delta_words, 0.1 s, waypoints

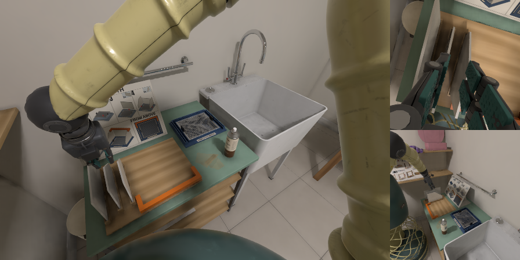R -290 381 287, -18 95 25, 86 2 51, 26. Base. Camera 599, 0 68 73, 100 0 0

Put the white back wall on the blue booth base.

R left 46 down 28 near 38 tipnear 1 ccw 1 tipleft 1 B500500500
